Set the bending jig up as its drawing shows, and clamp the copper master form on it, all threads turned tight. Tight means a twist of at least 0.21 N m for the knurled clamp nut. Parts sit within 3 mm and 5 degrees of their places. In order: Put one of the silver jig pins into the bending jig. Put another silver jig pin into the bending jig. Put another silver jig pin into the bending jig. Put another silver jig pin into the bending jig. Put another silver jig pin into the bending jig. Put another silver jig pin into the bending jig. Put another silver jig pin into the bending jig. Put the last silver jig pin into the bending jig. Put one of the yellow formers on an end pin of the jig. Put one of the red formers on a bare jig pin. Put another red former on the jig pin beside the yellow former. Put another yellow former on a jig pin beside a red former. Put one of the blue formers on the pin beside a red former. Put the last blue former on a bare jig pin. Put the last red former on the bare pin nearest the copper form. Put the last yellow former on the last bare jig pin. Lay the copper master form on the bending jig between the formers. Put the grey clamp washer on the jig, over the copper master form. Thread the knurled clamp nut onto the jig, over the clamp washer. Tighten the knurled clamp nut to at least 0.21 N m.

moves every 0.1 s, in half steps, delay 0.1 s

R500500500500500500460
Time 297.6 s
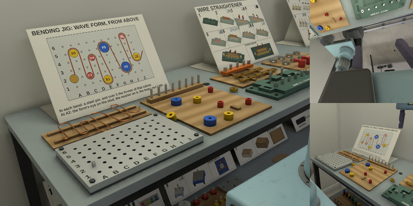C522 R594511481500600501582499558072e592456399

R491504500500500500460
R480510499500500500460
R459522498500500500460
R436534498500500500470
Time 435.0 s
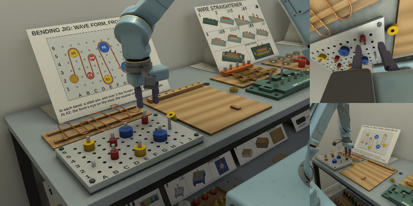C522 R485576434499600503586499551036e547472419

R515496516511536501500
R515498516512536499500
R515500516512536499500
R516500517510536498500
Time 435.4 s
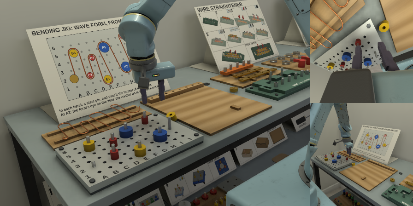C522 R488574437501599513598496522036e547470414

R516500517510536498500
R515500514511538496500
R515500514511538496500
R517498515511536496500
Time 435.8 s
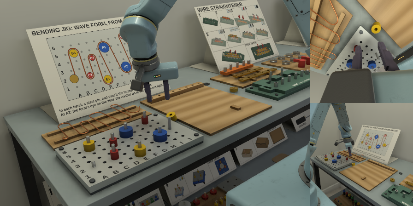C522 R492574441507598519600494494036e545469410

R517498515511536496500e491504496
R515500514510536494500
R517504515510536494500
R517510515510536494500
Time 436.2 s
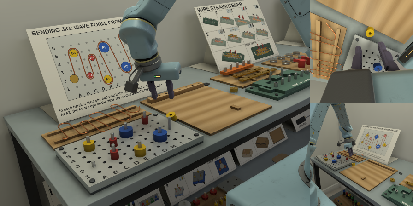C522 R496574444516596523594492466036e543470409

R517524515508536493500
R516538512506536492500
R514538509505528494500
R508530506504516495500
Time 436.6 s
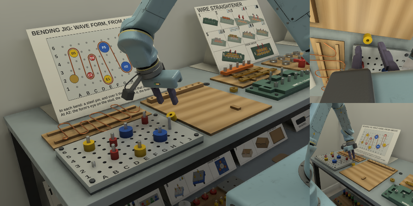C522 R499580447527594522581490442036e537474409

R503518504503508499500
hold
hold
hold
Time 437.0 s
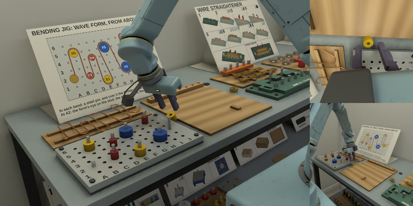C522 R500583448529593522578490438036e534476410

hold
R504514500500500500497
R507526499499500502500
R506532501
R508528502
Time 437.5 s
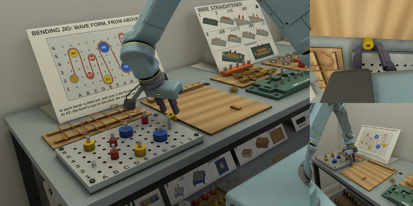C522 R501587448529593522578491438033e533477411

R508522502
R507514499
R505508498
hold
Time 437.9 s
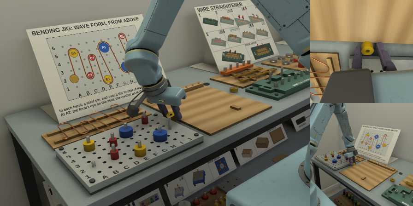C522 R502591448529593522578491438033e531479412

hold
R500500500500500500467
hold
hold
hold
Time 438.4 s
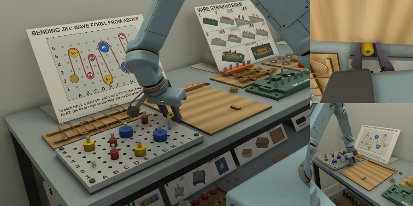C522 R502591448529593522578491438025e531479412

hold
hold
R500488500
R499474497500498500500
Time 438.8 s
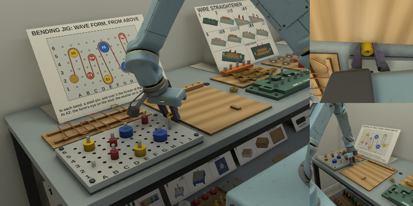C522 R502591448529593522578491438025e531479412

R496460489496484503500
R495454482495470506500
R497452479492464507500
R494456475492464507500
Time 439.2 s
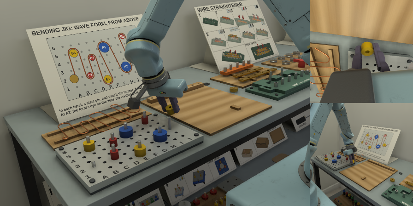C522 R502584446524594523585491447025e537474410

R493464477490464506500
R496472476491464505500
R496484476491464505500
R494492475491464505500
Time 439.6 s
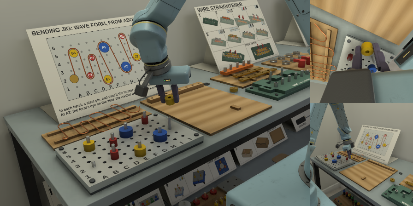C522 R501575440513597522596493473025e546468407

R495498478489464504500
R496498476489464504500
R496498476489464504500
R497498474488464501500e520496514
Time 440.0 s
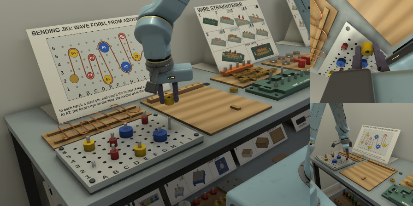C522 R500574436506598518600495497025e551466407

R496498476488462501500
R496498476488464501500
R495498473488464501500
R497498474489464499500
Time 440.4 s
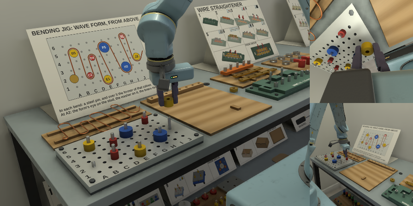C522 R499574430500599510596497529025e555465409

R499498475490464497500
R499500475490466497500
R498504481492474498500
R499508488494484499500
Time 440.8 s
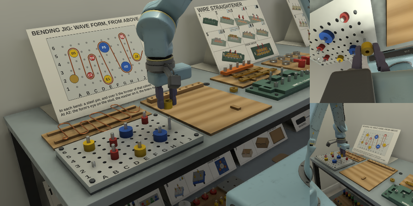C522 R499573424499600503585499553025e556465411

R501506494498492499500
R501504498500496500500
hold
hold
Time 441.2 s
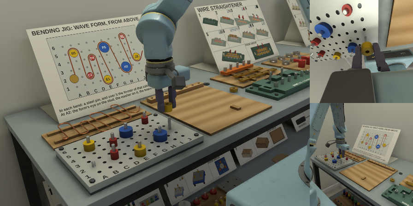C522 R499575422500600500580500560025e556466413

hold
R502504496
R503510493
R503514493
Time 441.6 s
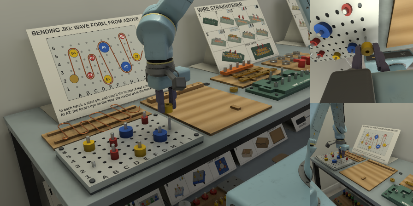C522 R499575422500600500580500560025e555466413

R503516495
R504514497
R501514498
R500522500
